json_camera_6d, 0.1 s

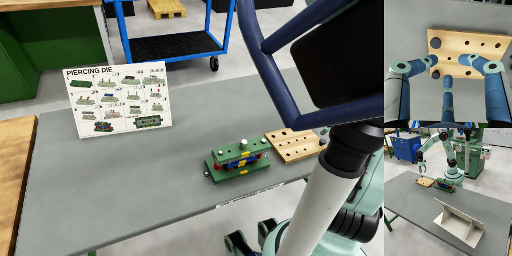R 546 -1 886, -4 68 73, -99 -10 4, 39, tips 0 -27 146, 24 14 147, -24 14 147. Base. Camera 759, 3 -69 -73
{"arm": {"position": [0.546, -0.001, 0.886], "rotation": [-0.096, 0.729, -0.678, -0.995, -0.097, 0.036], "gripper": 0.039, "thumb": [0.000, -0.027, 0.146], "index": [0.024, 0.014, 0.147], "middle": [-0.024, 0.014, 0.147]}, "base": [0.000, 0.000, 0.000]}

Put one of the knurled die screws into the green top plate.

{"arm": {"position": [0.575, 0.019, 0.907], "rotation": [-0.011, 0.734, -0.680, -0.999, -0.030, -0.017], "gripper": 0.039, "thumb": [0.000, -0.027, 0.146], "index": [0.024, 0.014, 0.146], "middle": [-0.024, 0.014, 0.147]}, "base": [0.000, 0.000, 0.000]}
